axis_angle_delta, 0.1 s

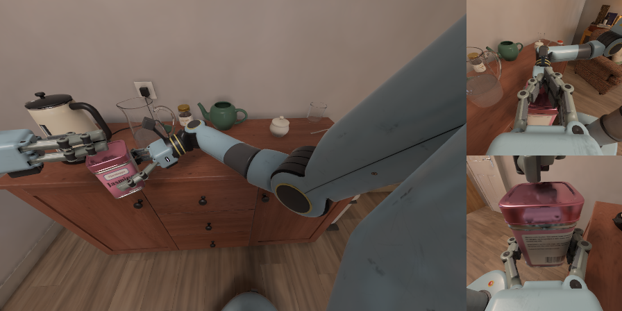R 523 -68 919, 26 94 -21, 96 -26 0, 72. L 520 -80 1029, -26 -95 -18, -96 26 5, 0. Camera 128 -63 1221, 50 -56 -66, -75 -67 0

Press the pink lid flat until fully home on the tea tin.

right position: 0.0 0.0 0.0; gripper: 6.2
left position: 0.4 0.2 -0.2
